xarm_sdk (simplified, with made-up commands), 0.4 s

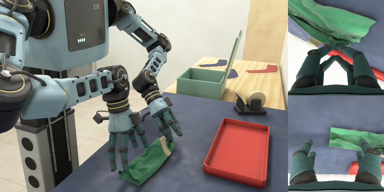R 330 -130 72, 25 -2 -97, 0 100 -2, 112, tips 19 -64 131, 19 64 131, -19 65 131, -19 -65 131. L 393 65 52, 67 -34 -66, 0 89 -45, 0, tips 19 6 129, 19 -7 131, -19 -5 132, -19 4 132. Base. Camera 623 -688 485, -39 85 -35, 91 42 1
right.set_servo_cartesian([329.7, -130.4, 71.9, -179.1, 14.4, -179.8])
right.set_gripper_position(850)
right.move_thumb(18.9, -64.4, 131.1)
right.move_index(18.6, 63.9, 131.0)
right.move_middle(-18.6, 64.6, 131.3)
right.move_ring(-18.6, -64.6, 131.2)
left.set_servo_cartesian([393.5, 64.9, 51.5, -145.6, 36.5, -158.0])
left.set_gripper_position(0)
left.move_thumb(18.6, 6.1, 129.1)
left.move_index(18.6, -7.1, 131.0)
left.move_middle(-18.6, -5.3, 131.8)
left.move_ring(-18.6, 3.6, 132.1)
base.move(0.0, 0.0, 0.0)

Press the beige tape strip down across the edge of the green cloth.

right.set_servo_cartesian([325.3, -127.4, 71.6, -178.2, 10.1, -179.6])
right.move_thumb(18.8, -63.6, 130.7)
right.move_index(18.6, 64.3, 130.9)
right.move_middle(-18.6, 64.5, 131.4)
right.move_ring(-18.6, -64.5, 131.3)
left.set_servo_cartesian([393.4, 64.8, 51.6, -145.6, 36.6, -158.0])
left.move_thumb(18.2, -21.8, 109.8)
left.move_index(18.6, 35.5, 92.7)
left.move_middle(-18.6, 38.3, 89.8)
left.move_ring(-18.6, -41.4, 87.7)
base.move(-0.1, 0.1, 0.0)
